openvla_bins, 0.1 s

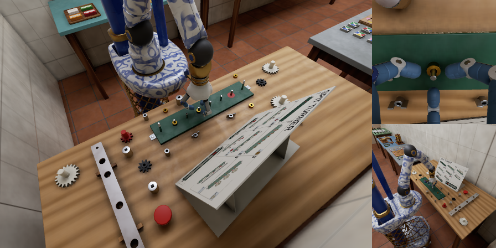R 53 -61 709, 5 57 82, 100 -3 -4, 35, tips 0 -27 133, 21 12 132, -22 12 133. Base. Camera 1423, -5 -57 -82

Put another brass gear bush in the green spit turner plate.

118 125 119 129 135 139 70 128 128 128 128 128 128 128 128 128 128 128 128
